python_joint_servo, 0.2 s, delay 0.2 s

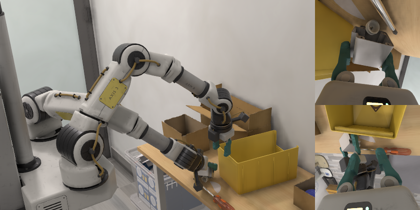R joints -10 38 -20 95 34 47 142, 531 -183 166, 13 21 -97, 17 -97 -19, 33. L joints -71 77 -38 74 -25 39 118, 522 -83 58, 65 45 -61, -60 80 -6, 65. Torso joints 637. Camera -306 -1355 939, 43 82 -39, 86 -49 -8
right.servo_j([-0.168, 0.655, -0.341, 1.661, 0.596, 0.829, 2.484])
right.gripper.move(0.033)
left.servo_j([-1.238, 1.336, -0.668, 1.298, -0.428, 0.682, 2.063])
left.gripper.move(0.065)
torso.move(0.637)

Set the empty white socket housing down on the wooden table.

right.servo_j([-0.169, 0.655, -0.341, 1.660, 0.595, 0.830, 2.485])
left.servo_j([-1.277, 1.252, -0.730, 1.530, -0.646, 0.367, 2.286])
left.gripper.move(0.055)
